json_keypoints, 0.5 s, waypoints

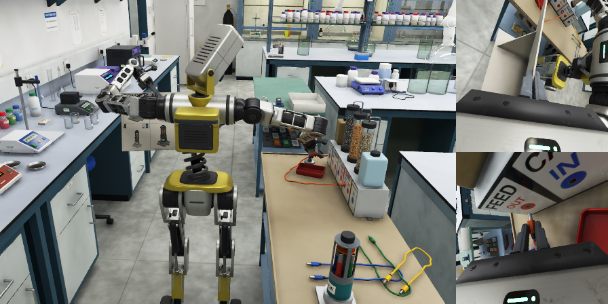R 434 -620 67, 47 -58 -67, -82 -1 -57, 14. L 415 259 378, -25 -70 -67, -86 -15 48, 3. Base. Camera -1538 -180 886, 92 3 -38, 5 -100 2
{"right": {"points": [378.2, -550.1, 146.7, 448.0, -620.0, 76.5, 420.4, -620.1, 57.2]}, "left": {"points": [445.0, 342.8, 458.0, 404.7, 257.3, 383.2, 424.3, 260.6, 372.2]}, "base": [0.0, 0.0, 0.000]}

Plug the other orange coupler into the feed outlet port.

{"right": {"points": [378.4, -568.0, 146.6, 442.6, -637.8, 72.4, 426.2, -637.9, 61.0]}, "left": {"points": [445.2, 342.9, 458.4, 405.7, 257.4, 383.3, 423.0, 260.3, 373.6]}}
